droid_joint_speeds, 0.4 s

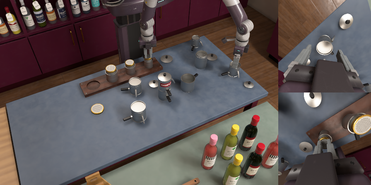R joints -22 46 30 117 0 -13 42, 295 -93 923, 1 0 -100, -34 -94 -1, 19. L joints 15 78 10 46 0 46 25, 580 324 918, 1 0 -100, 65 -76 1, 87. Torso joints 877. Base. Camera 1462 -651 1972, -64 26 -73, 43 90 -5

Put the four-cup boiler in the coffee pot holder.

[0.00, -0.15, -0.09, 0.05, -0.01, 0.19, 0.03, 0.72, -0.01, 0.31, -0.11, -0.25, -0.03, 0.06, 0.01, 0.50, 0.001, 0.000, 0.000, 0.000]
